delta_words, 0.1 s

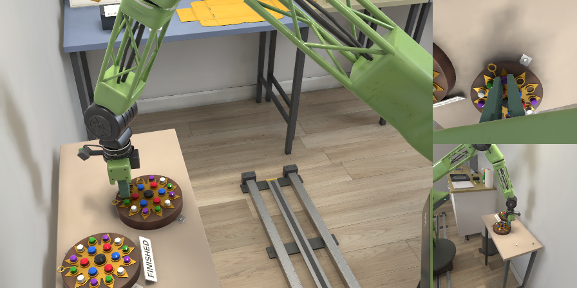R -223 803 803, 0 100 0, -16 0 99, 11. Camera 839, 0 63 78, 100 0 0

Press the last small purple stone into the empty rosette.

R down 8 tipaway 0 close 11
